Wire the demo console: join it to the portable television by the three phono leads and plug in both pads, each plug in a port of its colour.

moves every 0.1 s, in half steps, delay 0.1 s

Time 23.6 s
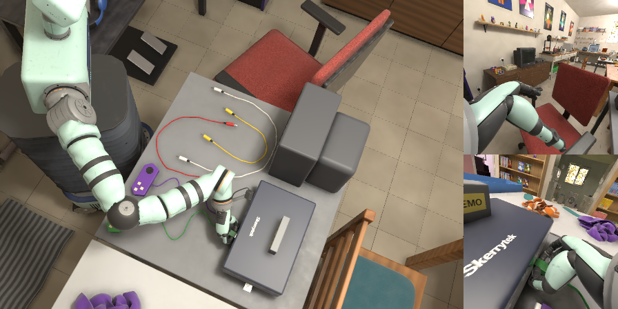C567 R520818317544588479457499410006t515526591i515552592m506538553e446763320 L487768524544565439417503444080t513510603i518411604m503411605e387759577

hold
hold
R500498498t502513493i503486492
R498498500t501505498i501495498
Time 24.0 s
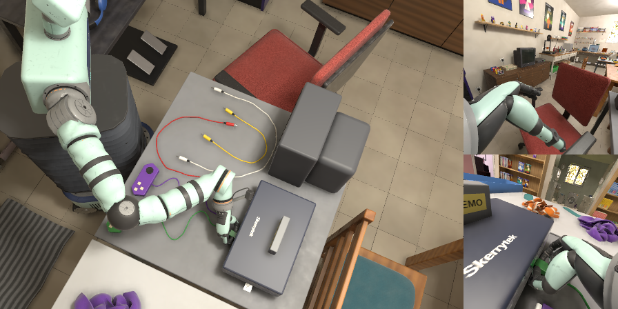C567 R520818317544588479457500410006t515526591i515552592m506538553e446763320 L487768524544565439417503444080t513510603i518411604m503411605e387759577

Rt500499500i500501500
hold
Rt500497500i500502500
Rt500497501i500502500
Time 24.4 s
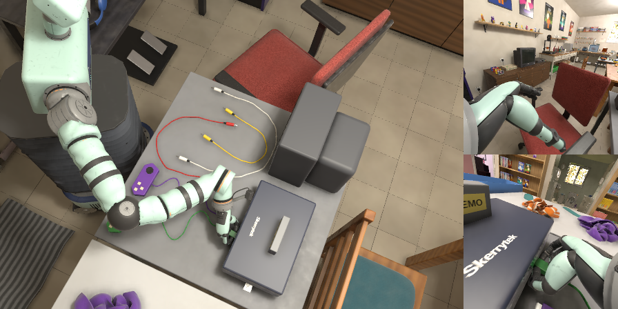C567 R520818317544587479457500410008t515525591i515554592m506538553e445762319 L487768524544565439417503444080t513510603i518411604m503411605e387759577

Rt500498500
hold
R496494500i500501500m500499503
R492480503t499500500m500500505
R485466506500498498500m500500505
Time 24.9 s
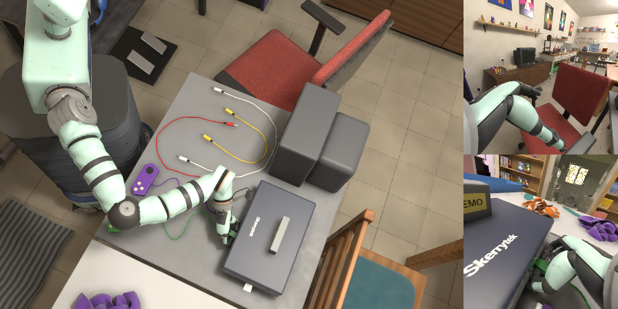C567 R520818317544588479457500410011t515523591i515555592m506538553e445762319 L487768524544565439417503444080t513510603i518411604m503411605e387759577

R468466517497492490500m500500505
R453476529494486483500t499498500i499502500m500499504
R452496543494480481500m500499504
R459514553494478479500
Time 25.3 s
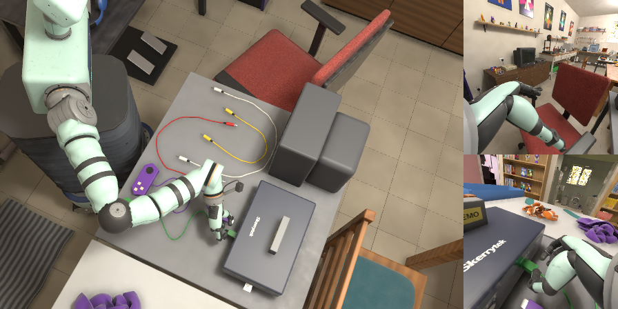C567 R514812321551583480463500407012t514522591i514556592m506537560e440756316 L487768524544565439417503444080t513510603i518411604m503411605e387759577

R467522552494480481500
R475520545496484482500
R481514534499488486500
R486508524499492490500
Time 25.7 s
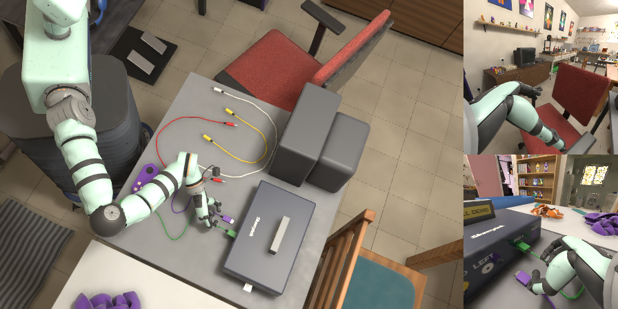C567 R507816332566574485477500403014t514521591i514558592m506536562e436757314 L487768524544565439417503444080t513510603i518411604m503411605e387759577

R491502511
R496498502500498498500
R498498500
hold
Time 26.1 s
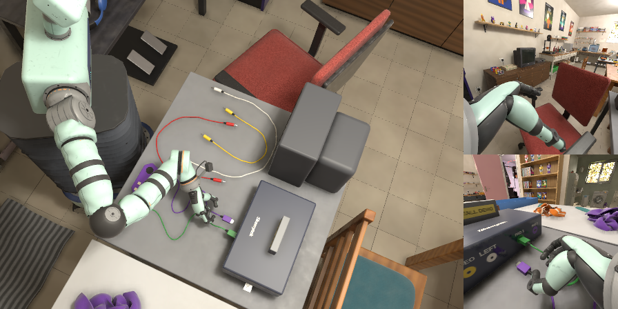C567 R506817335570571487481501402014t514521591i514558592m506536562e436759314 L487768524544565439417503444080t513510603i518411604m503411605e387759577

hold
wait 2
R502500498500504504500t500501500i500499500
R508504495501510510500
R514506495504514516500
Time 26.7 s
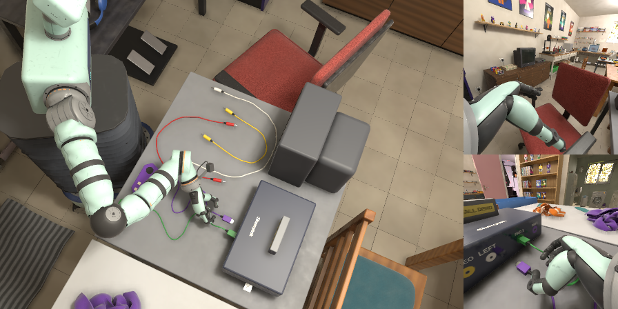C567 R506818335568572486479500402013t514521591i514557592m506536562e436759314 L487768524544565439417503444080t513510603i518411604m503411605e387759577

R517508492506518517500
R521510492506520521500
R521514492506520523500
R519516492506518519500
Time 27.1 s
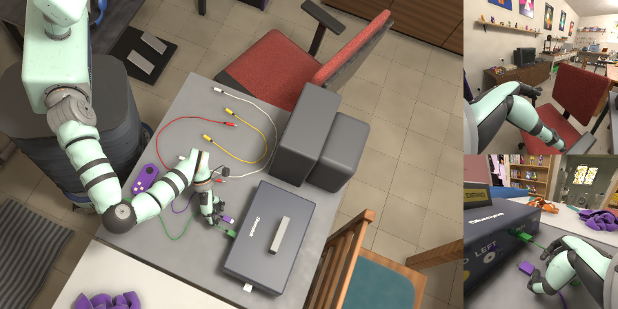C567 R510821333554582480465500406012t514522591i514557592m506536562e442763317 L487768524544565439417503444080t513510603i518411604m503411605e387759577

R515518492506514515500
R510520495503508508500
R504520498500504502500
R500512498
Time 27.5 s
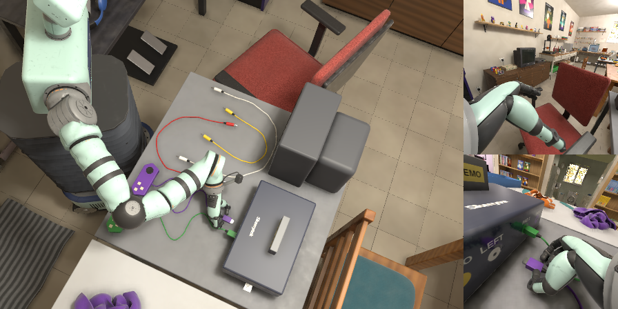C567 R513826332544587479457499410012t514522591i514557592m506536562e447767321 L487768524544565439417503444080t513510603i518411604m503411605e387759577

hold
Rt500502500i500497500
Rt501504500i501495500
Ri501495500
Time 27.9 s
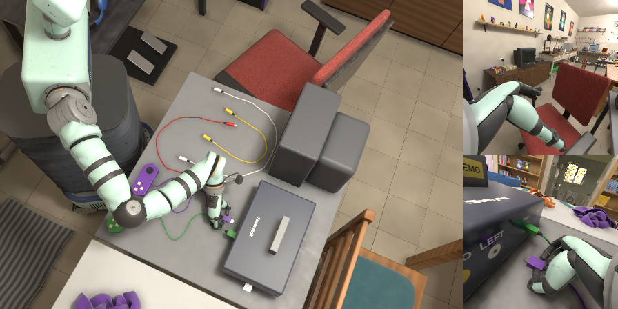C567 R513827332543588479457499410011t514522591i514556592m506536562e447769322 L487768524544565439417503444080t513510603i518411604m503411605e387759577

Ri501495500
Rt499499500i500499500
Rt499501499i500497499m500500499
Rt500503499i501496498m500500497
Rt500504499
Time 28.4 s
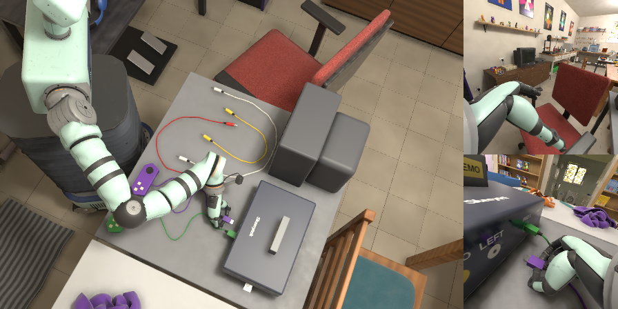C567 R513827332543588479457499410008t515524590i515552592m506536562e447769322 L487768524544565439417503444080t513510603i518411604m503411605e387759577

Rt500504499i501496498m500500497
Rm500500497
hold
R498496500t500502499i500497499m500500497
R492482501
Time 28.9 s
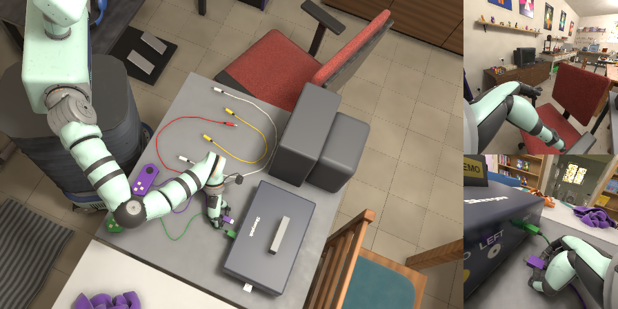C567 R513827332543588479457499410007t515525590i515552591m506536557e447769322 L487768524544565439417503444080t513510603i518411604m503411605e387759577

R488464501m500500499
R481444492m500500501
R475434476
R473442451
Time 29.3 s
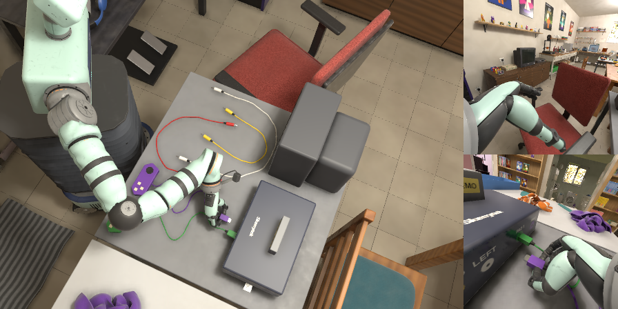C567 R510818330544587479457499410007t515525590i515552592m506536556e446763320 L487768524544565439417503444080t513510603i518411604m503411605e387759577

R472458425500498500500
R474476410
R479494412
R489518431
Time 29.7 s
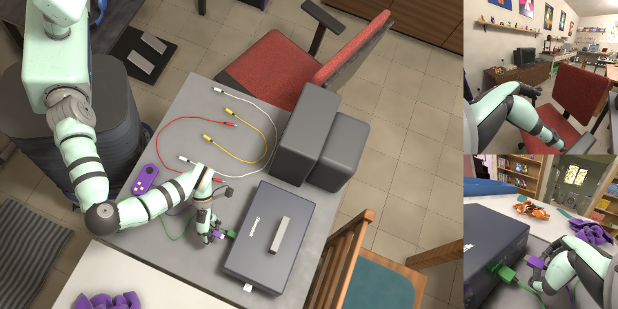C567 R505812314544587479458500409007t515525590i515552592m506537557e435751314 L487768524544565439417503444080t513510603i518411604m503411605e387759577

R497534456
R506532477
R511520489t500503499
R508506497m500500499
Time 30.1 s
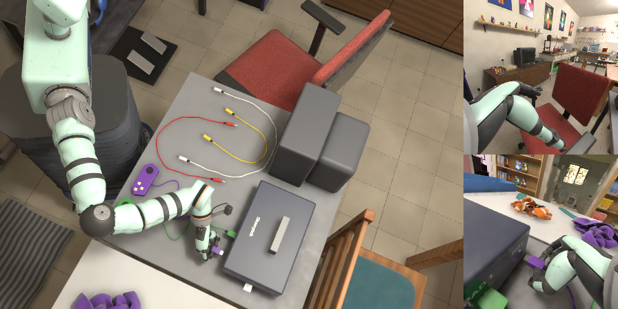C567 R505818305544588479458499409007t515525590i515552592m506537557e432751312 L487768524544565439417503444080t513510603i518411604m503411605e387759577

Rt500502500
Rm500501500
Rm500500501
R498498500
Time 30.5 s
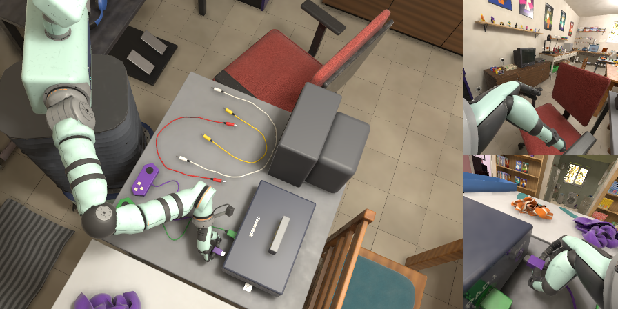C567 R506819305544587479458499409007t515524591i515552592m506537556e433752313 L487768524544565439417503444080t513510603i518411604m503411605e387759577

hold
hold
hold
R504494500
R510494497502500500500
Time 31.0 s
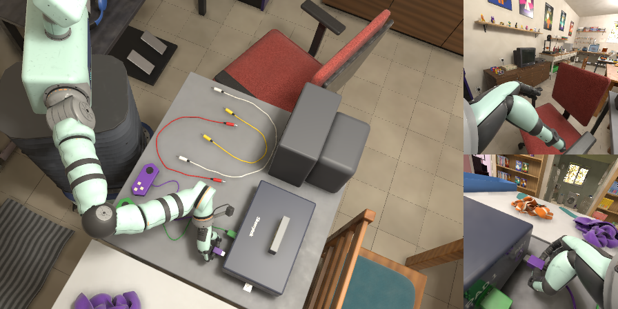C567 R506819305544587479458499409007t515524591i515551592m506537557e433752313 L487768524544565439417503444080t513510603i518411604m503411605e387759577

R508496497
R504496498
R504496498
R504496498
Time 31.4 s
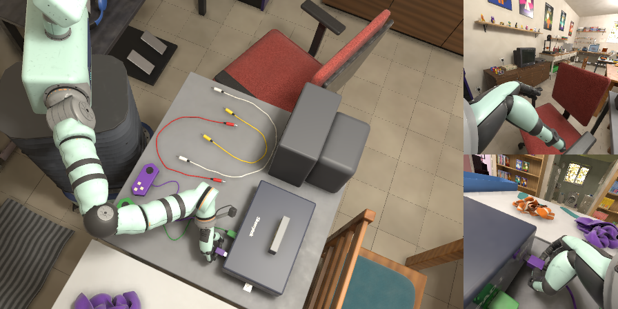C567 R508819304544588480458500409007t515524591i515551592m506537557e434753313 L487768524544565439417503444080t513510603i518411604m503411605e387759577

hold
hold
hold
hold
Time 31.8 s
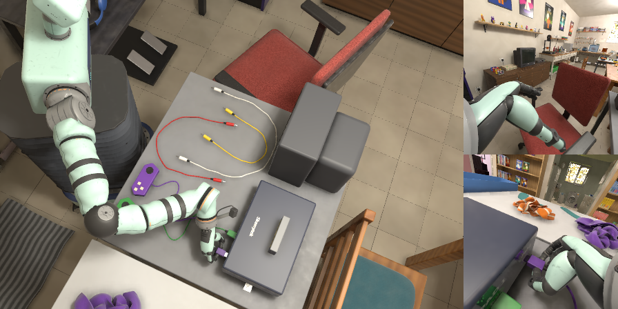C567 R509819304544588480458500409007t515524591i515551592m506537557e434754313 L487768524544565439417503444080t513510603i518411604m503411605e387759577

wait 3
R500496500t501505497i501495498
R502496500t501508496i501493497m500501499
Rt501509496i502492496m500500498
R504496498t501510496i502490495m500500497
R506496497t501512495i502488494
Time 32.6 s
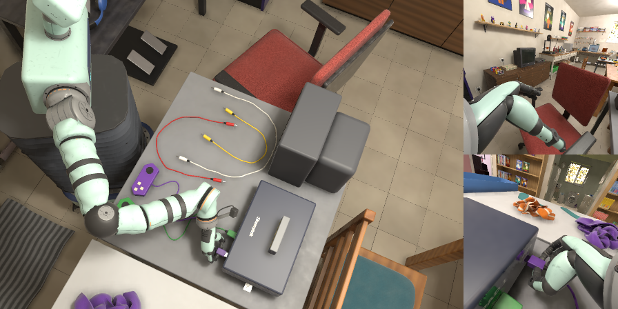C567 R509818304544588480458500409007t515525590i515552592m506537556e434754313 L487768524544565439417503444080t513510603i518411604m503411605e387759577

R508498497t502514494i502486493
R508498495t502516492i503485491m500501499
R510498495t503517491i503483490m500501499
R510498497t504517491i501482488m500501499
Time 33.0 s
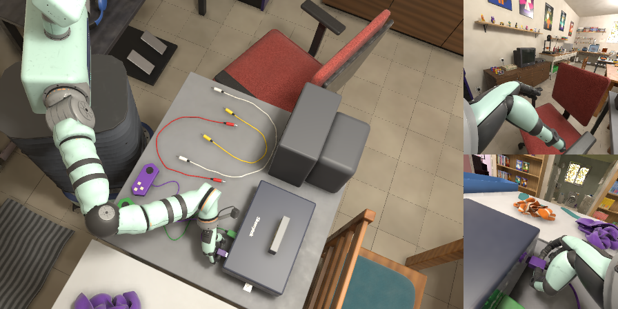C567 R510818303544588480457500409006t513526590i518552592m506537554e435754313 L487768524544565439417503444080t513510603i518411604m503411605e387759577

R510498497
R512498497t506517491
R512498497
R510498497
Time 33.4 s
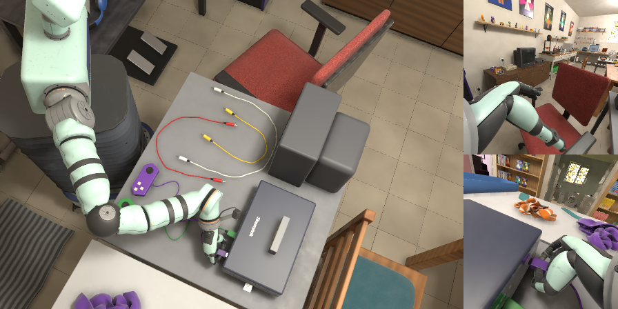C567 R511818303544588480458500409006t512526590i515552592m506538553e436755314 L487768524544565439417503444080t513510603i518411604m503411605e387759577

hold
hold
hold
hold
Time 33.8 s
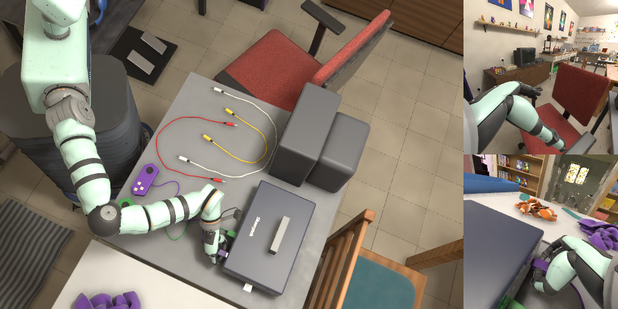C567 R512818302544588480458500409007t513526590i515552592m506538553e436756314 L487768524544565439417503444080t513510603i518411604m503411605e387759577

hold
hold
hold
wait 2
R506498497
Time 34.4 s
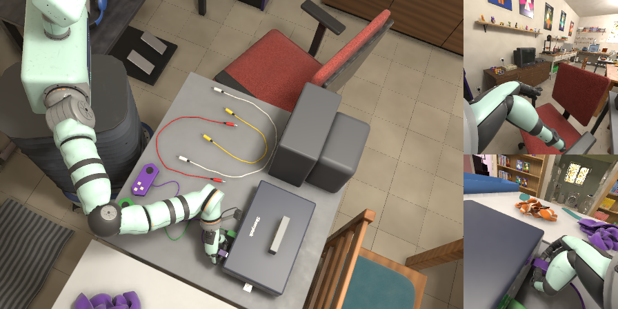C567 R512818302544588480458500409006t513526590i515552592m506538553e436756314 L487768524544565439417503444080t513510603i518411604m503411605e387759577

hold
R506498497
hold
hold
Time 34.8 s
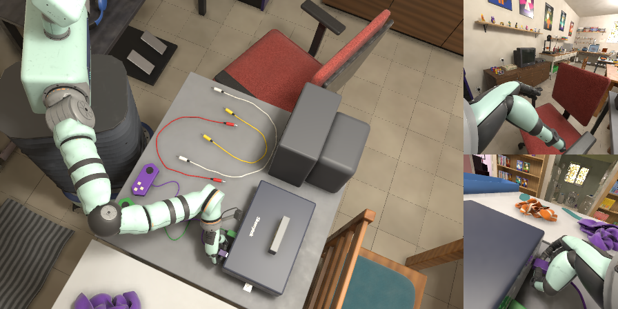C567 R512818302544588480458500409006t513526590i515552592m506538553e436756314 L487768524544565439417503444080t513510603i518411604m503411605e387759577

hold
R508498497
R510498497t506517491i504482489
hold
hold
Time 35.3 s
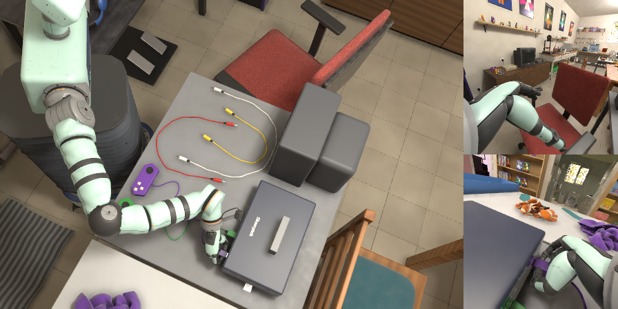C567 R512818302544588480458500409006t513526590i515552592m506538553e436756314 L487768524544565439417503444080t513510603i518411604m503411605e387759577

hold
hold
R500498498t504513494i503486493
R496498500t501505498i501495498
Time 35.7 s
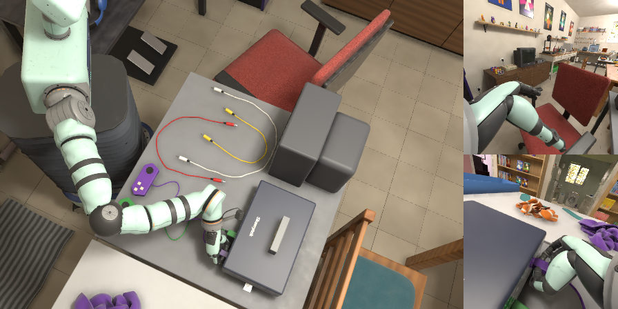C567 R513818302544588480458500409006t514526590i515552592m506538553e437756314 L487768524544565439417503444080t513510603i518411604m503411605e387759577

Rt500499500i500501500
Rt499499500
Rt500498500i500502500
Rt500497501i500502500
Rt500497500i500503499
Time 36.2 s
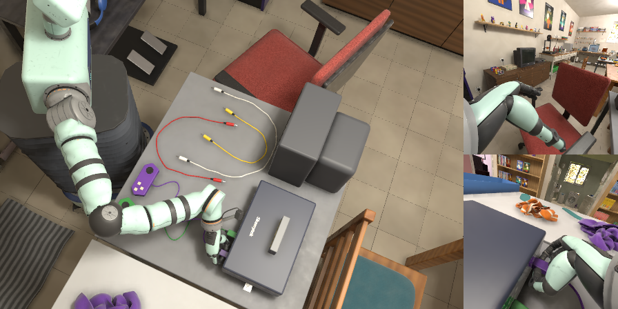C567 R513818302544588480458500409009t514524590i515553592m506538553e436756314 L487768524544565439417503444080t513510603i518411604m503411605e387759577

Ri500502500
R496494500t500500499i499502500m500499504
R490478503t500501500m500500505
R483464508500500498500m500500505
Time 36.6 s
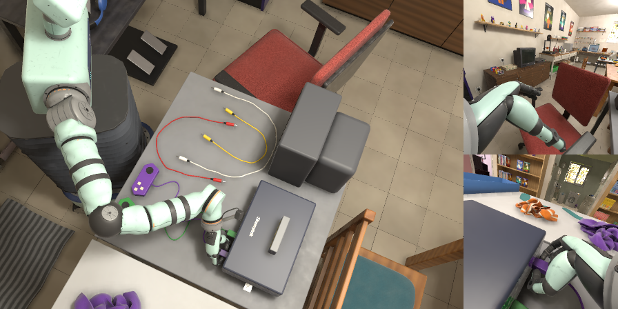C567 R512818302544588480458500409013t514522590i515556592m506538554e436755314 L487768524544565439417503444080t513510603i518411604m503411605e387759577

R460462522503502488500m500500505
R441468534507506475500t500499500i500501499m500499504
R443480536512510463500m500499503
R455492535517514454500i500501500m500500502
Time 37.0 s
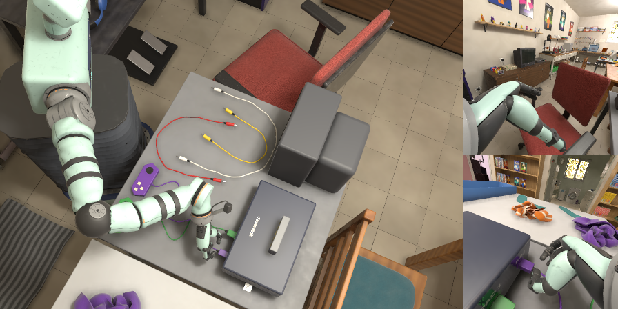C567 R505811307552583481456507410012t514522590i514557592m506537560e430745312 L487768524544565439417503444080t513510603i518411604m503411605e387759577

R463498534527518449500
R465498534536520444500
R467496534542520443500
R471494533547520447500
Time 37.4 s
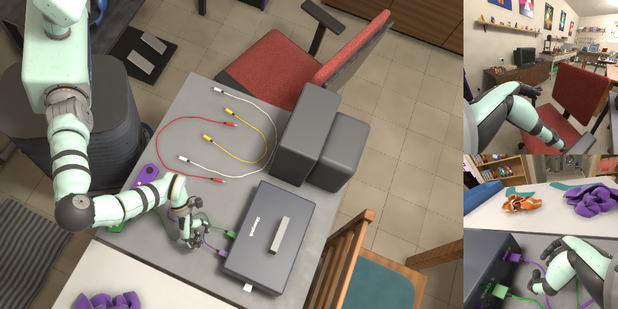C567 R497810315579560485454541421013t514522590i514558592m506537562e423732313 L487768524544565439417503444080t513510603i518411604m503411605e387759577

R477496529553522452500
R481498526558522456500
R482496524560524461500
R484496524563526467500
